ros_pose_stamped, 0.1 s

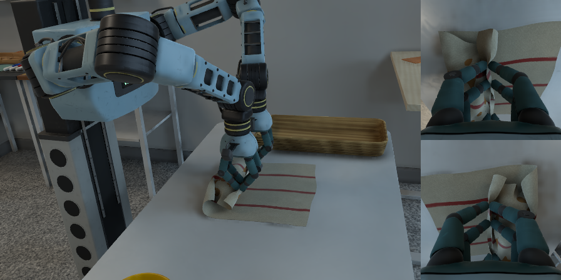R 415 -80 59, 0 0 -100, -100 1 0, 0, tips 19 -10 129, 19 5 127, -19 7 128, -19 -8 128. L 416 72 59, 0 1 -100, 100 -1 0, 0, tips 18 3 130, 19 -13 130, -19 -7 128, -19 7 128. Base. Camera 670 -853 530, -35 85 -40, 93 35 -9
right_pose: {position: {x: 0.4153, y: -0.0797, z: 0.0588}, orientation: {x: 0.702, y: -0.712, z: -0.001, w: 0.001}}
right_gripper: {position: 0.0000}
right_thumb: {thumb_x: 0.0186, thumb_y: -0.0102, thumb_z: 0.1287}
right_index: {index_x: 0.0186, index_y: 0.0050, index_z: 0.1269}
right_middle: {middle_x: -0.0186, middle_y: 0.0066, middle_z: 0.1281}
right_ring: {ring_x: -0.0186, ring_y: -0.0083, ring_z: 0.1282}
left_pose: {position: {x: 0.4158, y: 0.0716, z: 0.0594}, orientation: {x: -0.711, y: -0.703, z: -0.002, w: 0.004}}
left_gripper: {position: 0.0000}
left_thumb: {thumb_x: 0.0181, thumb_y: 0.0026, thumb_z: 0.1302}
left_index: {index_x: 0.0186, index_y: -0.0128, index_z: 0.1302}
left_middle: {middle_x: -0.0186, middle_y: -0.0071, middle_z: 0.1280}
left_ring: {ring_x: -0.0186, ring_y: 0.0067, ring_z: 0.1276}
base: {forward: 0.0000, left: 0.0000, turn_left: 0.000}

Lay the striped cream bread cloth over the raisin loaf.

right_pose: {position: {x: 0.4170, y: -0.0803, z: 0.0582}, orientation: {x: 0.702, y: -0.712, z: -0.001, w: 0.001}}
right_thumb: {thumb_x: 0.0186, thumb_y: 0.0096, thumb_z: 0.1183}
right_index: {index_x: 0.0186, index_y: -0.0200, index_z: 0.1109}
right_middle: {middle_x: -0.0186, middle_y: -0.0205, middle_z: 0.1101}
right_ring: {ring_x: -0.0186, ring_y: 0.0199, ring_z: 0.1094}
left_pose: {position: {x: 0.4181, y: 0.0717, z: 0.0599}, orientation: {x: -0.711, y: -0.703, z: -0.002, w: 0.004}}
left_thumb: {thumb_x: 0.0181, thumb_y: -0.0204, thumb_z: 0.1152}
left_index: {index_x: 0.0186, index_y: 0.0222, index_z: 0.1082}
left_middle: {middle_x: -0.0186, middle_y: 0.0203, middle_z: 0.1095}
left_ring: {ring_x: -0.0186, ring_y: -0.0193, ring_z: 0.1106}
base: {forward: 0.0001, left: -0.0001, turn_left: 0.000}
